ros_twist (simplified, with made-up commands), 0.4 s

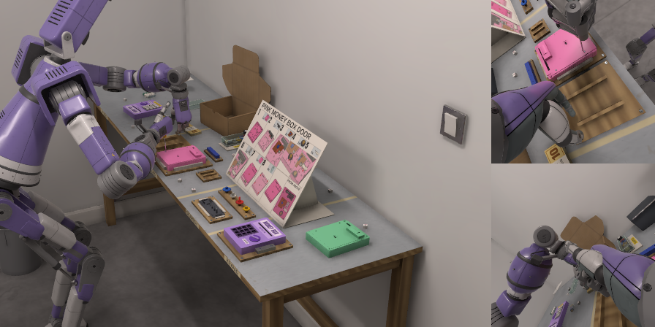R 431 12 159, 5 100 1, 99 -5 11, 0, tips 66 95 80, 23 44 59, 6 42 51, -12 41 48. L 530 81 68, -5 57 -82, -8 82 57, 18, tips 15 -24 124, 15 -70 125, 7 -43 74, -10 -40 66. Base. Camera -325 -2287 1122, 40 81 -44, 90 -44 0

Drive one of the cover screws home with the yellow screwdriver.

right_twist: {linear: {x: 0.074, y: -0.016, z: -0.003}, angular: {x: -0.01, y: -0.01, z: -1.07}}
right_gripper: {position: 0.000}
right_thumb: {thumb_x: 0.000, thumb_y: 0.000, thumb_z: 0.000}
right_index: {index_x: 0.000, index_y: 0.000, index_z: 0.000}
right_middle: {middle_x: 0.000, middle_y: 0.000, middle_z: 0.000}
right_ring: {ring_x: 0.000, ring_y: 0.000, ring_z: 0.000}
left_twist: {linear: {x: 0.000, y: 0.000, z: 0.000}, angular: {x: 0.00, y: 0.00, z: 0.00}}
left_gripper: {position: 0.018}
left_thumb: {thumb_x: 0.000, thumb_y: 0.000, thumb_z: 0.000}
left_index: {index_x: 0.000, index_y: 0.000, index_z: 0.000}
left_middle: {middle_x: 0.000, middle_y: 0.000, middle_z: 0.000}
left_ring: {ring_x: 0.000, ring_y: 0.000, ring_z: 0.000}
cmd_vel: {linear: {x: 0.000, y: 0.000}, angular: {z: 0.000}}
